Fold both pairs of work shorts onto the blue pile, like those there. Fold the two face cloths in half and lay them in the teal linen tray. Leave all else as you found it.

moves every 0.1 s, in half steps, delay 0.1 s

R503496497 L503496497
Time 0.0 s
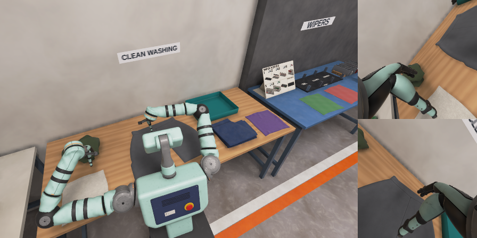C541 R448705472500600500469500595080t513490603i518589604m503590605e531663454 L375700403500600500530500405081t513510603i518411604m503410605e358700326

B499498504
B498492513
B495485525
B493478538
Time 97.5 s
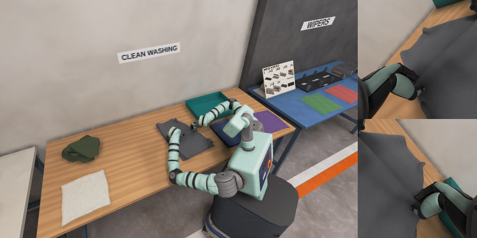C541 R527759513500600500450500587002t514535602i518549605m502549605e602707533 L480760486500600500550500413001t515466603i518452605m503453604e493739395

R502464496 L502466496i498525487
R502454496 L502454496m502511494
R500450497t503528484 L502448499t503469482
R502450499m500488494 L502450499
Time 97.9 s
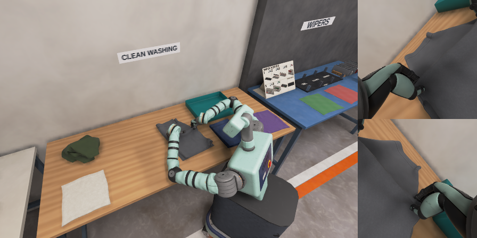C541 R527752513500600500450500587002t514535602i518549605m504549605e602703533 L480752486500600500550500413001t515466603i518452606m505453604e492736396

R502450499i498477489 L500450497
R500450497m500487494 L500450497
R500448497 L502450499
R502452499t503529483 L503452497
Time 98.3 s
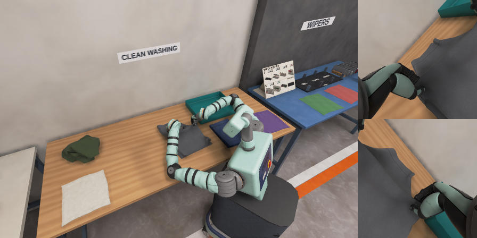C541 R527742513500600500450500587001t514535602i518549605m504549605e603697532 L480742486500600500550500413001t515466603i518452606m506454604e490730398

R502470499i498476488 L502470496
L500488497
Rm500487494
Rm500487493
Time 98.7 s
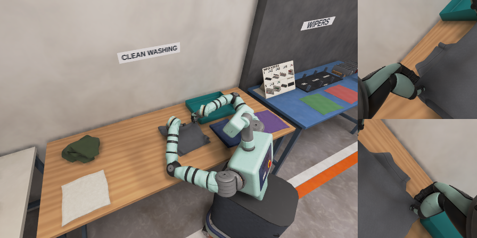C541 R527737513500600500450500587001t514534603i518548605m504548605e603694532 L480737486500600500550500413001t515466603i518452606m506454604e490726399

Rt503530482
Rm500487493
R502494496i498476487 L503494497
R502476496504498502500 L502478496504498502500
R503454497505496503500 L502454496505498503500
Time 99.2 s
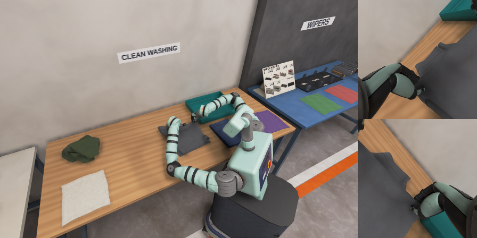C541 R527737513500600500450500587001t514534603i518548605m502548605e603693532 L480737486500600500550500413001t515466603i518452606m506454604e490726399

R503442497508496504500t504531482 L502442496507496505500
R502440496508496504500 L502440496508494504500
R502442496508496504500 L502440496508496504500
R500442497508496504500 L502442496509496505500
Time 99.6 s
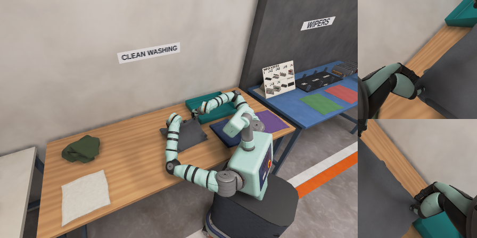C541 R527726513497600505447494585001t514534603i518549605m502548605e604688531 L480726486497600505552506415001t515466603i518452606m506454604e489721400

R497442497508496504500 L499444496509494505500
R493446498509494505500 L495446494507494505500
R483452501508492506500i498475487 L490450490507492505500
R471458503508492506500 L484456490508492506500e500488503
